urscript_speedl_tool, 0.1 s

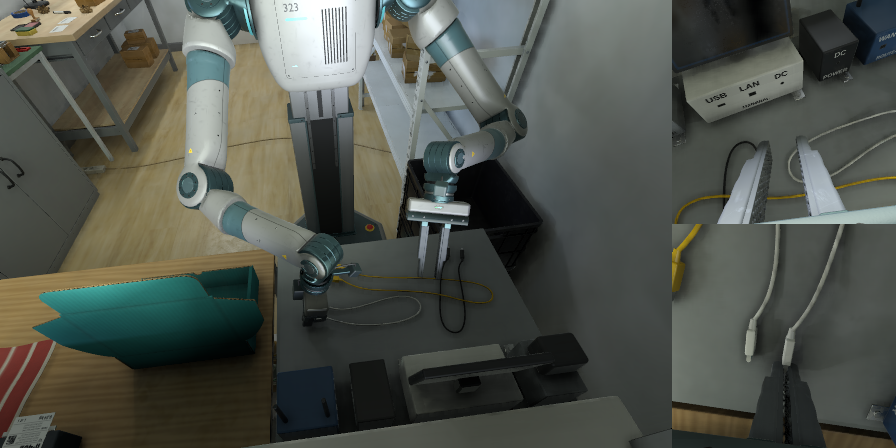R -108 764 368, -21 98 -3, 13 0 -99, 3. L 183 645 421, -12 77 -63, -99 -2 15, 28. Base. Camera 788, -4 74 67, 100 5 0

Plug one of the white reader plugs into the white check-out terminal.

speedl(in_tool([-0.018, -0.005, -0.106, -0.44, 0.17, -0.32]), a=5) # right
rq_move(254) # right
speedl(in_tool([0.012, 0.122, 0.027, -0.50, -0.10, -0.08]), a=5) # left
rq_move(200) # left
set_base([0.000, 0.000, 0.00])
